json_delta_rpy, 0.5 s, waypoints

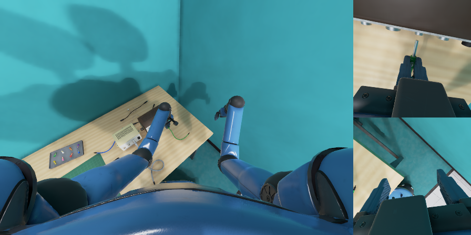R 556 -343 161, 22 -6 -97, -1 -100 6, 94. L 556 58 60, 0 0 -100, 63 -78 0, 10. Base. Camera 101 -2 852, 56 -2 -83, -3 -100 0

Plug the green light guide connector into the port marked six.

{"right": {"position": {"x": 0.5, "y": -0.5, "z": 0.6}}, "left": {"position": {"x": 2.1, "y": 1.9, "z": -2.0}, "rotation": {"roll": 0.0, "pitch": -0.1, "yaw": 0.1}, "grip": 0.00}, "base": {"forward": 0.5, "left": 0.4, "turn_left": 0.0}}
